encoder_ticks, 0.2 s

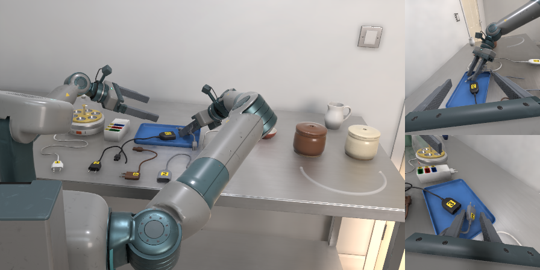R joints -61 142 34 59 -5 42 -65, 867 -359 22, 55 51 -66, 68 -73 0, 44. L joints 82 -1 -47 56 -95 58 -36, 804 -221 134, 27 -88 -39, -96 -25 -12, 128. Torso joints 461. Camera -668 -240 691, 91 -10 -40, -9 -99 5
1351,3666,2440,2718,1991,2521,1303,44,2984,2032,1512,2690,973,2709,1642,128,461

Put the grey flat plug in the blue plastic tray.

1382,3660,2429,2729,1985,2533,1317,44,2984,2032,1511,2691,972,2709,1643,128,461
